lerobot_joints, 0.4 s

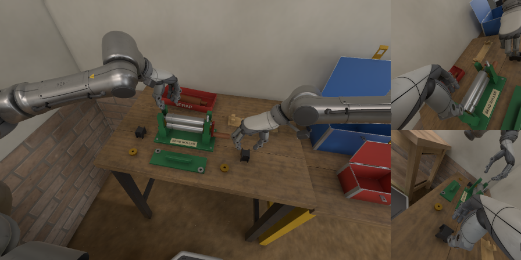R joints 81 63 -91 122 100 -35 -24, 534 -110 75, 0 0 -100, 1 100 0, 41, tips 14 22 134, 25 79 136, 6 80 136, -11 43 72. L joints 54 64 -46 131 60 -74 45, 590 186 188, 0 1 -100, -86 50 0, 39, tips 14 -25 133, 25 -80 135, 7 -80 135, -11 -81 132. Torso joints 675. Base. Head 9 47. Camera 134 14 572, 66 11 -74, 16 -99 0
{"right_j1.pos": 81.1, "right_j2.pos": 63.1, "right_j3.pos": -91.3, "right_j4.pos": 121.7, "right_j5.pos": 99.9, "right_j6.pos": -34.6, "right_j7.pos": -23.6, "right_grip.pos": 40, "right_thumb_x.pos": 13.9, "right_thumb_y.pos": 21.9, "right_thumb_z.pos": 134.1, "right_index_x.pos": 25.2, "right_index_y.pos": 79.0, "right_index_z.pos": 135.7, "right_middle_x.pos": 6.5, "right_middle_y.pos": 79.8, "right_middle_z.pos": 135.5, "right_ring_x.pos": -10.7, "right_ring_y.pos": 43.3, "right_ring_z.pos": 71.9, "left_j1.pos": 53.7, "left_j2.pos": 64.4, "left_j3.pos": -46.1, "left_j4.pos": 130.9, "left_j5.pos": 60.0, "left_j6.pos": -73.8, "left_j7.pos": 44.7, "left_grip.pos": 37, "left_thumb_x.pos": 14.5, "left_thumb_y.pos": -25.3, "left_thumb_z.pos": 133.4, "left_index_x.pos": 24.9, "left_index_y.pos": -80.1, "left_index_z.pos": 134.9, "left_middle_x.pos": 6.7, "left_middle_y.pos": -80.2, "left_middle_z.pos": 135.2, "left_ring_x.pos": -10.9, "left_ring_y.pos": -80.5, "left_ring_z.pos": 131.7, "t1.pos": 674.6, "forward.pos": 0.0, "left.pos": 0.0, "turn_left.pos": 0.0, "pan.pos": 9.4, "tilt.pos": 47.5}

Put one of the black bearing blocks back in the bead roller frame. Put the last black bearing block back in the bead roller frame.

{"right_j1.pos": 81.1, "right_j2.pos": 63.0, "right_j3.pos": -91.3, "right_j4.pos": 121.6, "right_j5.pos": 100.0, "right_j6.pos": -34.7, "right_j7.pos": -23.6, "right_grip.pos": 40, "right_thumb_x.pos": 14.0, "right_thumb_y.pos": 21.1, "right_thumb_z.pos": 134.0, "right_index_x.pos": 25.1, "right_index_y.pos": 79.2, "right_index_z.pos": 135.7, "right_middle_x.pos": 6.5, "right_middle_y.pos": 80.0, "right_middle_z.pos": 135.6, "right_ring_x.pos": -10.3, "right_ring_y.pos": 43.8, "right_ring_z.pos": 71.2, "left_j1.pos": 47.1, "left_j2.pos": 76.3, "left_j3.pos": -40.3, "left_j4.pos": 122.6, "left_j5.pos": 89.5, "left_j6.pos": -59.1, "left_j7.pos": -2.5, "left_grip.pos": 40, "left_thumb_x.pos": 13.5, "left_thumb_y.pos": -21.8, "left_thumb_z.pos": 133.5, "left_index_x.pos": 24.9, "left_index_y.pos": -79.6, "left_index_z.pos": 135.9, "left_middle_x.pos": 5.7, "left_middle_y.pos": -79.7, "left_middle_z.pos": 135.2, "left_ring_x.pos": -10.9, "left_ring_y.pos": -80.8, "left_ring_z.pos": 131.7, "t1.pos": 674.5, "forward.pos": 0.1, "left.pos": 0.0, "turn_left.pos": 0.0, "pan.pos": 9.4, "tilt.pos": 47.5}
